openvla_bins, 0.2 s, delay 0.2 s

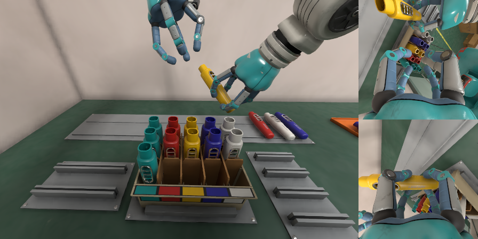R 117 -55 335, -38 45 81, -22 80 -55, 37, tips 0 -26 122, 22 0 122, 0 25 122, -26 0 122. L 10 -141 269, 38 92 12, 90 -34 -27, 40, tips 0 26 123, 27 0 123, 0 -27 123, -27 0 123. Base. Head 0 34. Camera 306, 0 -83 -56

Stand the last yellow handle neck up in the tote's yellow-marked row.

114 122 117 142 112 124 45 128 128 128 128 128 129 128 128 128 128 128 128 125 120 130 120 122 119 81 128 128 128 128 128 128 128 128 128 128 128 128 128 128 128 128 128
